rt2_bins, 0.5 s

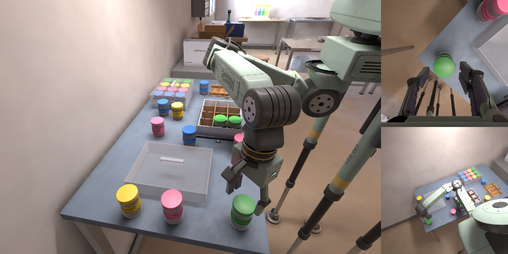R 456 368 109, 0 0 -100, 73 -69 0, 66. Base. Camera 526 656 506, 18 -80 -58, -98 -21 -1

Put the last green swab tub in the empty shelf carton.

0 128 128 103 128 128 128 114 128 128 128
